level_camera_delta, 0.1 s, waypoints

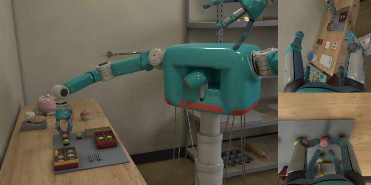R -410 547 1477, 1 100 1, 49 -1 87, 34, tips 0 -24 124, 24 0 123, 0 23 123, -24 0 123. L 236 22 878, -75 58 32, 39 -1 92, 126, tips 0 73 123, 73 0 123, 0 -73 123, -73 0 123. Base. Camera 601, -1 23 97, 100 3 0

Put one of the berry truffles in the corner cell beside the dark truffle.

R500519499499500500491t500506500i495500500m500496500r505500500 L500500500500500500500 B500500500
